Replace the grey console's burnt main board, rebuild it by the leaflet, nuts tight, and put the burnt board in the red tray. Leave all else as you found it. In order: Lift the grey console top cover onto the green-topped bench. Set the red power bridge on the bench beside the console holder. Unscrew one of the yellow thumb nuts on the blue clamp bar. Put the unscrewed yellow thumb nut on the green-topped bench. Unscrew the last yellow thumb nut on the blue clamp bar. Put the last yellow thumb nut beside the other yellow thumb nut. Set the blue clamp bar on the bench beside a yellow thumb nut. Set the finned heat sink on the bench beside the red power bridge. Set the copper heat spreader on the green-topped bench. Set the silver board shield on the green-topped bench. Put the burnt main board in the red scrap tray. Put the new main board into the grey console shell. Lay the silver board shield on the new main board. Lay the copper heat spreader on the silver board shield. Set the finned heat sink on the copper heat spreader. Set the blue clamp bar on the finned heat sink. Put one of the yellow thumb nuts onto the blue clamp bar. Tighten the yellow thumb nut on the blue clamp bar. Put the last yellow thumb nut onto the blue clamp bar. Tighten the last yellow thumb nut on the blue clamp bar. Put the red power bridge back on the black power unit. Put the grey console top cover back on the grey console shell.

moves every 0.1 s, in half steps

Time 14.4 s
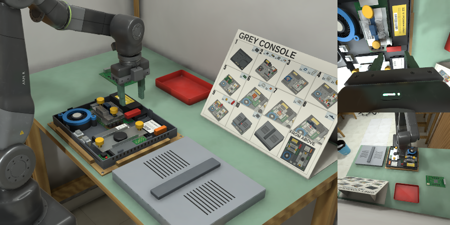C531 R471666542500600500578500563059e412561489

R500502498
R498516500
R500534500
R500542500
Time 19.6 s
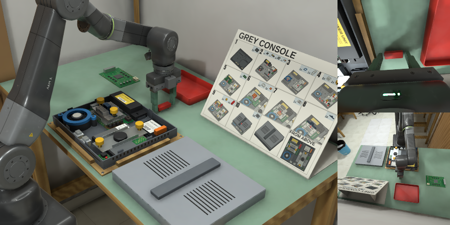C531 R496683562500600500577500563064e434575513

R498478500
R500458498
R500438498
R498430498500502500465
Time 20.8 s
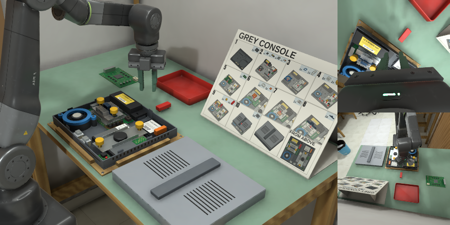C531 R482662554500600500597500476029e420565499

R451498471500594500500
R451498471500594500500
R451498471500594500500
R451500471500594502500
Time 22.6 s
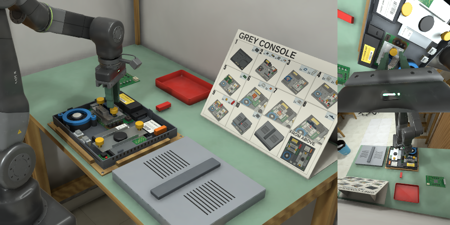C531 R457667539500600500465500406029e404559482

R498532500
R500532500
R500520500
R500510500
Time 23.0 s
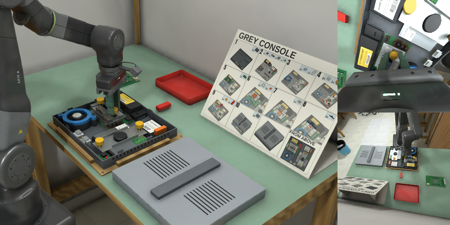C531 R457673540500600500465500406029e406559485

hold
hold
R498498498500500500471
hold
hold
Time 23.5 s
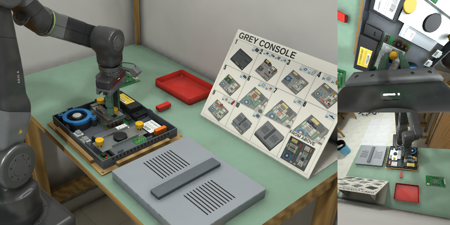C531 R457673540500600500465500406029e406559485

hold
hold
hold
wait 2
R500500500500478500500
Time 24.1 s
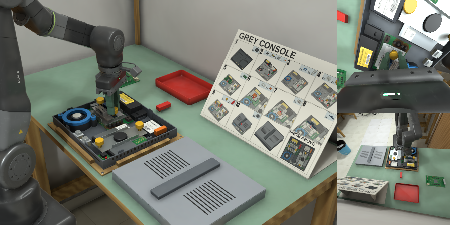C531 R457673540500600500467500406023e406559485

R500500500500454500500
R500500500500430500500
R500500500500410500500
R500500500500400500500
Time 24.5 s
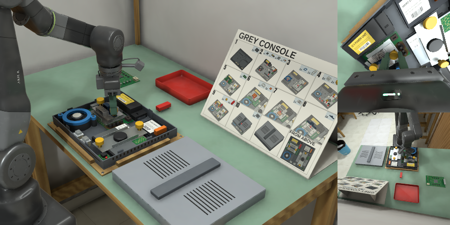C531 R457673540500600500525500403023e406559485

R500500500500398500500
R500500500500400500500
R500500500500400500500
R500500500500400500500
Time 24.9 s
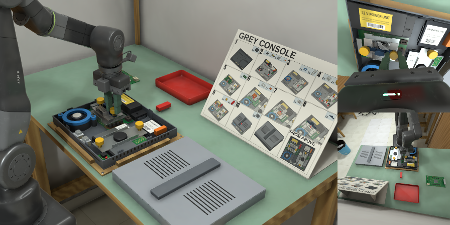C531 R457673539500600500586500449023e406559485

R500500500500400500500
R500500502500400500500
R500500502500400500500
R498500502500398500500
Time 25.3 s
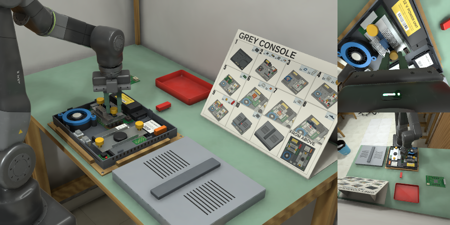C531 R457673539500600500597500523023e407559485

R498500502500398500500
R498500500500400500500
R498500500500400500500
R498500500500400500500
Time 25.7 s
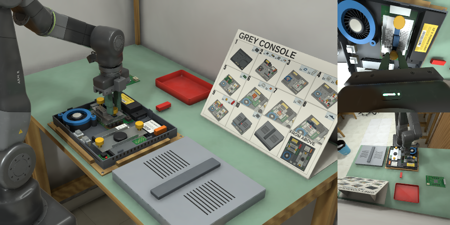C531 R457673540500600500553500585023e406559485

R498500500500400500500
R498500500500400500500
R498500500498400500500
R498500500498400500500
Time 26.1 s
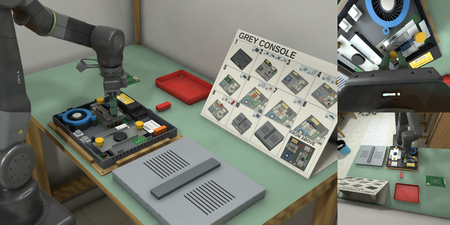C531 R457673540500600500479500598023e407559485

R498500500500402500500
R498500498500420500500
R498500498500444500510
R498500498500470500505
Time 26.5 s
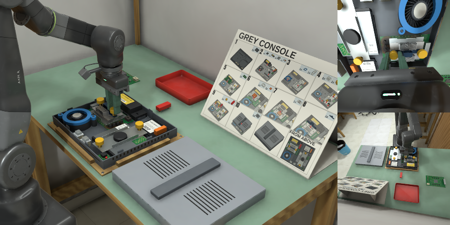C531 R457673540500600500432500574023e407559485

hold
hold
hold
hold
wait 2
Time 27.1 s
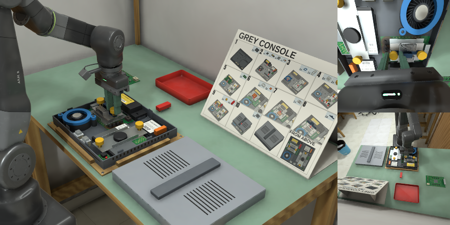C531 R457673540500600500431500573028e407559485

R500498500500522500500
R500498500500548500500
R500500498500576500500
R500500498500596500500
